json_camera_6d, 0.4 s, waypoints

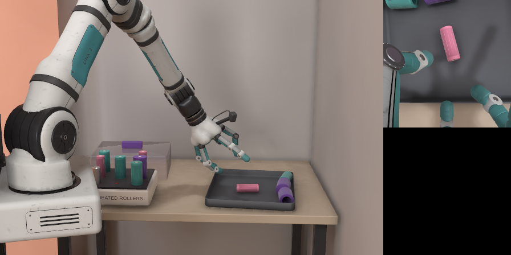R 98 97 1639, 53 79 32, -80 59 -12, 63, tips 0 -39 147, 112 -36 129, 23 32 147, -23 32 147, -112 -37 130. Base. Camera 554, 0 -98 -22
{"arm": {"position": [0.098, 0.097, 1.639], "rotation": [0.284, 0.190, -0.940, -0.801, 0.586, -0.124], "gripper": 0.063, "thumb": [0.000, -0.039, 0.147], "index": [0.112, -0.036, 0.129], "middle": [0.023, 0.032, 0.147], "ring": [-0.023, 0.032, 0.147], "little": [-0.112, -0.037, 0.130]}, "base": [0.000, 0.000, 0.000]}

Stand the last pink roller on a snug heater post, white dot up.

{"arm": {"position": [0.165, 0.131, 1.654], "rotation": [0.018, 0.211, -0.977, -0.874, 0.477, 0.087], "gripper": 0.063, "thumb": [0.000, -0.039, 0.147], "index": [0.112, -0.036, 0.129], "middle": [0.023, 0.032, 0.147], "ring": [-0.023, 0.032, 0.147], "little": [-0.113, -0.037, 0.129]}, "base": [0.000, 0.000, 0.000]}
